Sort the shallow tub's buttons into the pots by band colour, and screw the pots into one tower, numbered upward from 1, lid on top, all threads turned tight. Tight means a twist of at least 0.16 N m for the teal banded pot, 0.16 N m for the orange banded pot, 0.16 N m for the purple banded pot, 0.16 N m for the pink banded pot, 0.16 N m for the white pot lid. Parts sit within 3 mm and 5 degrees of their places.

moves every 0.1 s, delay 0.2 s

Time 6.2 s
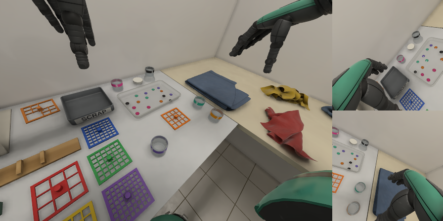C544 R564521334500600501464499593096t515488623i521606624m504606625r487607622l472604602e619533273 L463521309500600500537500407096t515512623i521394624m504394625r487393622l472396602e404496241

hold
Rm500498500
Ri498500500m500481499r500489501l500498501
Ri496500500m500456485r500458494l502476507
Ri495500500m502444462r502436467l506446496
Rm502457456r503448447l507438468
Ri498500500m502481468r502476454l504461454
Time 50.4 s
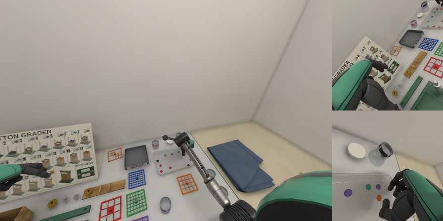C529 R536646376513599495539500592011t517529606i517566608m506543574r490540566l479539560e555608279 L400592291500600500489500401096t515512623i524395624m506394625r490460566l478461560e378542184

R501516498
R500512499
R500509500
R500506500
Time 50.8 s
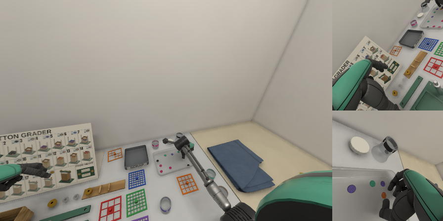C529 R536652376513599495539500592011t517529606i517566608m506543574r490540566l479539560e555608277 L400592291500600500489500401096t515512623i524395624m506394625r490460566l478461560e378542184

R500503500
hold
hold
Rt500502500i500498500
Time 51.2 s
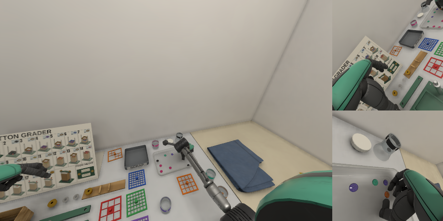C529 R536654376513599495539499592011t517529606i518565607m506543574r490540566l479539560e555608277 L400592291500600500489500401096t515512623i524395624m506394625r490460566l478461560e378542185

Rt500505500i500496500
hold
Ri500496501
Ri500496501
Rt500501500i500496501
Rt500498500i500499500
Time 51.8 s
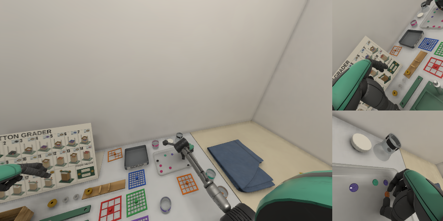C529 R536654376513599495539499592004t518533606i518562607m506543574r490540566l479539560e555608277 L400592291500600500489500401096t515512623i524395624m506394625r490460566l478461560e378542185

Rt500500499i500499499m500500498r500501498l500501498
Rm500500497r500500497l500500497
R500499500t500503499i500498500m500500497
R500496499m500500497r500500497l500500497
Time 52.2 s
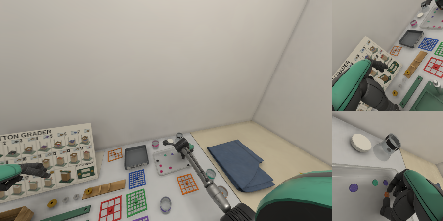C529 R536654376513599495539499592004t517532606i518560607m506543574r490540566l479539559e555608277 L400592291500600500489500401096t515512623i524395624m506394625r490460566l478461560e378542185

R500490500m500500497
R500486500i500498500m500500497r500501498
R500483501t501502500r500501498l500501499
R500485500i501497499
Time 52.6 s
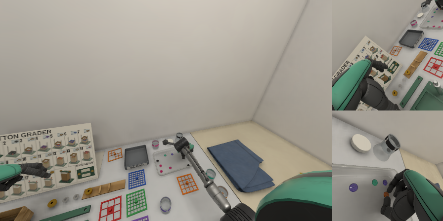C529 R536653375513599495539500592002t517534606i518559608m506543570r490540562l478539556e555608277 L400592291500600500489500401096t515512623i524395624m506394625r490460566l478461560e378542184

R500490500t501503499m500501499
Rt500503499r500501499l501500499
hold
hold
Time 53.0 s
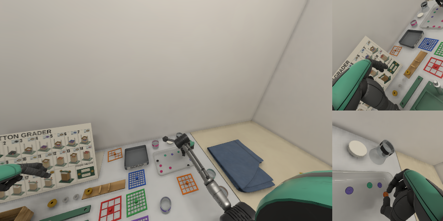C529 R536647376513599495539500592002t518534606i519558608m506544568r490541560l478540555e555608278 L400592291500600500489500401096t515512623i524395624m506394625r490460566l478461560e378542184

R502497496
R505494491
R512492481
R519491470e521506475
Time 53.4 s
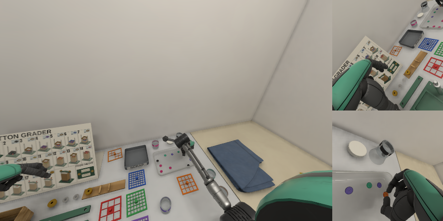C529 R536647375513599495539500592002t518534606i519558608m506544567r490542559l479540554e556608277 L400592291500600500489500401096t515512623i524395624m506394625r490460566l478461560e378542184

R526491457500501500500e529506463
R531492448
R534494442
R535496441499500500500
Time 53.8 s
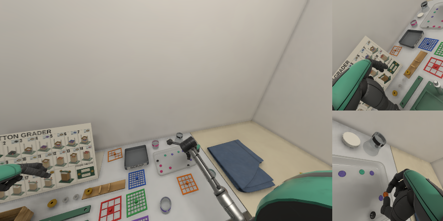C529 R543643364513599495539499592002t518534606i519558608m506544567r490542559l479540554e563610267 L400592291500600500489500401096t515512623i524395624m506394625r490460566l478461560e378542184

R536497441
R535498442
R532500446
R528501453499501500500
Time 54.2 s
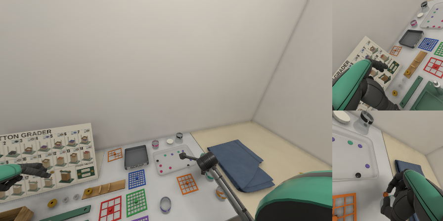C529 R556641340513599495539499592002t518534606i519558608m506544567r490542559l479540554e576609243 L400592291500600500489500401096t515512623i524395624m506394625r490460566l478461560e378542184

R521502465e513478461
R514502477
R507501489
hold
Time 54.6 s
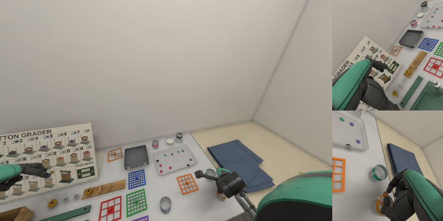C529 R567641321513599495540499592002t518534606i519558608m506544567r490542559l479540554e583599221 L400592291500600500489500401096t515512623i524395624m506394625r490460566l478461560e378542185

hold
hold
Rt501501499i500498499
Rt500499500i500499500
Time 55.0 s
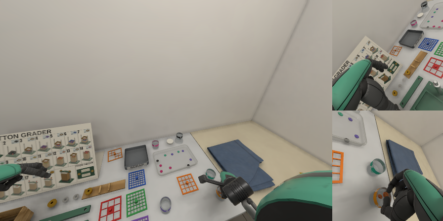C529 R569641318513599495540500592002t518534606i519558608m506544567r490542559l479540554e584597217 L400592291500600500489500401096t515512623i524395624m506394625r490460566l478461560e378542184

Ri500501500
Rt500498500i500502500
Rt500497500i500505500m500500501r500500501l500500501
Rt500495501i499507500m500499504r500500502l500500502
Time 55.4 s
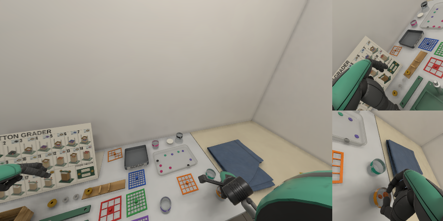C529 R569641318513599495540500592003t518533606i519558608m506544567r490542559l479540554e584597218 L400592291500600500489500401096t515512623i524395624m506394625r490460566l478461560e378542184

Rt500496500m500499505l500500503
Rm500500505r500500502l500500503
Rr500500502
Rm500500502l500500502
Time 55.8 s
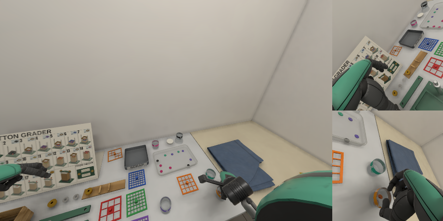C529 R569641318513599495540500592010t518529607i518565608m506543570r490542561l479540556e584597218 L400592291500600500489500401096t515512623i524395624m506394625r490460566l478461560e378542184

R497500501500497500500r500500502
R493499504500493500500m500500501
R485499509500486500500r500500502l500499501
R475500514500477500500r500499501
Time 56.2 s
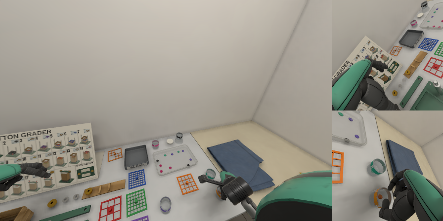C529 R569641318513599495539500592011t518528606i518566608m506543574r490542563l478540558e584597218 L400592291500600500489500401096t515512623i524395624m506394625r490460566l478461560e378542184

R466501519500469500500
R459502523500463501500r500499501
R455502525500459501500
R454504525500457501500e529488555
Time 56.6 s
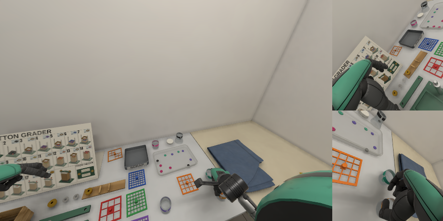C529 R559641324515599498510500600011t518528606i518566608m506544574r490541565l478539559e590596224 L400592291500600500489500401096t515512623i524395624m506394625r490460566l478461560e378542184

R454504526500457501500
R454504526500457501500
R454505526500457501500
R455505526500458501500
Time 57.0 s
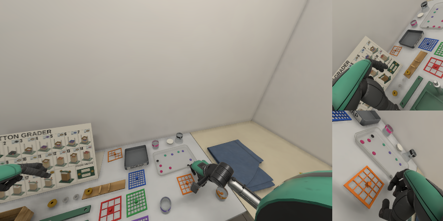C529 R541643335513599506453501588011t518528606i518566608m506544574r490540566l478539559e601593246 L400592291500600500489500401096t515512623i524395624m506394625r490460566l478461560e378542184

R457504527501459502500e485495558
R459503526501461502500e474503549
R464502522500466502500
R471501517500473501500
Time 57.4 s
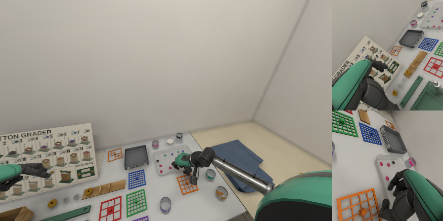C529 R523645346508599512412502547011t518528606i518566608m506544574r490540566l478539559e601588272 L400592291500600500489500401096t515512623i524395624m506394625r490460566l478461560e378542184

R481500510500482501500
R490500505500491501500
hold
hold
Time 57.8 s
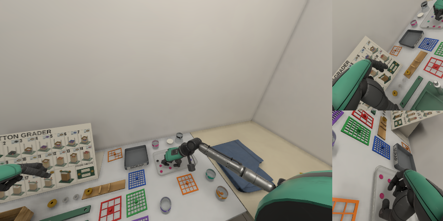C529 R511646353502599514401501510011t518528606i518566608m506544574r490540566l478539559e590591285 L400592291500600500489500401096t515512623i524395624m506394625r490460566l478461560e378542184

hold
hold
R500506501
R501512502
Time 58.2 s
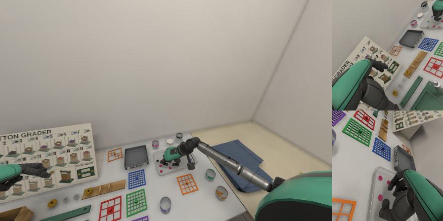C529 R510646354501599514400500508011t518528606i518566608m506544574r490540566l478539559e589591286 L400592291500600500489500401096t515512623i524395624m506394625r490460566l478461560e378542184

R501516501
R500515500
R500513499
R500509500
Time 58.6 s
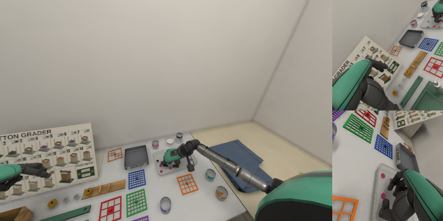C529 R510651354501599514400500508011t518528606i518566608m506544574r490540566l478539559e587592286 L400592291500600500489500401096t515512623i524395624m506394625r490460566l478461560e378542184

R500506500
R500503500t500503500i500497500
Rt500505500i500496500
Ri500496501
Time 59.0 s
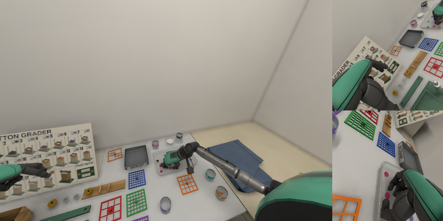C529 R510654354501599514400500508011t518528606i518565607m506544574r490540566l478539559e586593286 L400592291500600500489500401096t515512623i524395624m506394625r490460566l478461560e378542185

Ri500496501
Rt500502500i501496501
Ri501496501
Rt500498500i500500501l501500500
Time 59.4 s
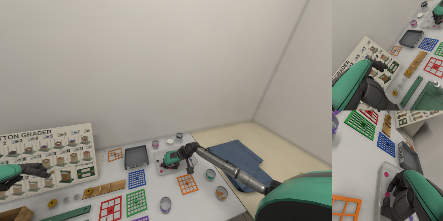C529 R510654354501599514400500508004t518533606i518561607m506544574r490540566l478539559e586593285 L400592291500600500489500401096t515512623i524395624m506394625r490460566l478461560e378542185

Rt500500499i500499499m500500498r500500498l501500499
Rm500500497r500500497l501500497
R501500500t500503499i500497499m500500497
R501495500m500500497r500500497
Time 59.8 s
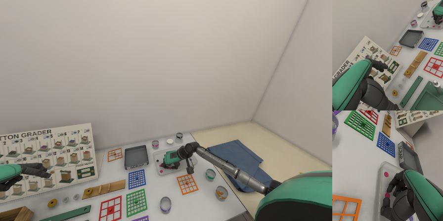C529 R510654354501599514400500508004t518532606i519559607m507544573r490540565l479539559e586593285 L400592291500600500489500401096t515512623i524395624m506394625r490460566l478461560e378542185

R501490500m500500497l500501498
R500486500m500500497r499501498
R500484500
R500484500i500498500
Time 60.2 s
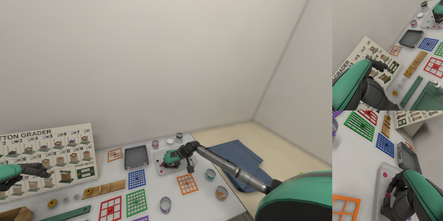C529 R510652354501599514400500508003t518533606i518558607m507544569r491540562l479540556e587593285 L400592291500600500489500401096t515512623i524395624m506394625r490460566l478461560e378542184

R500489500
hold
hold
hold
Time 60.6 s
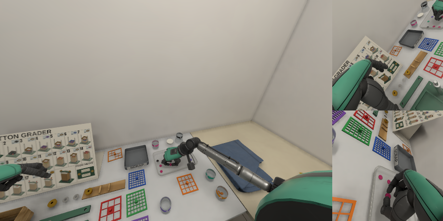C529 R510647354501599514400500508002t518534606i518558608m507544568r490541561l479540555e589591286 L400592291500600500489500401096t515512623i524395624m506394625r490460566l478461560e378542184

R498498504500501500500
R494495509500502500500
R487492520500504500500
R480491532501507500500
R472491544501510500500
